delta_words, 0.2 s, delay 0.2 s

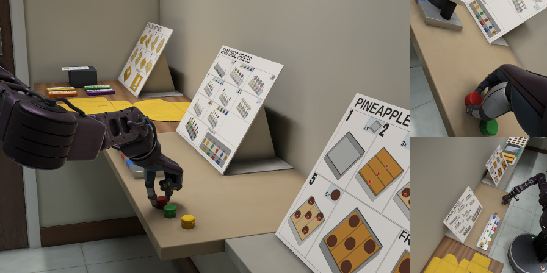R -86 444 1093, 0 100 0, 67 0 75, 11, tips 13 23 105, 13 57 105, 6 36 61, -8 34 55, -18 33 49. Base. Camera 463, 0 27 96, 100 -1 0

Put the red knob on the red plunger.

R right 1 up 9 close 11t503525490i504473489m500500496r500500496l501500497 B500500500
